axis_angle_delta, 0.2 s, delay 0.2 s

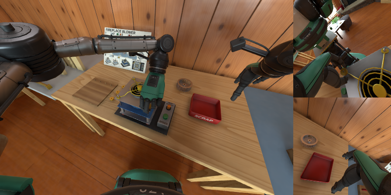R 441 -323 220, 0 0 -100, 82 -57 0, 96, tips 15 -12 123, 21 106 124, 4 106 125, -13 107 122, -28 104 102. L 383 20 165, 1 0 -100, 97 -26 1, 28, tips 15 -24 124, 24 -66 126, 7 -67 125, -10 -40 66, -22 -39 60. Base. Head 4 41. Camera 140 6 488, 66 5 -75, 7 -100 -1

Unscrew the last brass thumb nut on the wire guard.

right position: 0.0 0.0 0.0
left position: 0.0 0.1 0.0; rotation: -0.02 0.00 1.00 20.4; gripper: 1.8; thumb: 0.0 -0.6 0.0; index: -0.1 0.4 -0.1; middle: -0.1 0.3 0.0; ring: 0.0 0.0 0.0; little: 0.0 0.0 0.0
base: 0.0 0.0 0.0
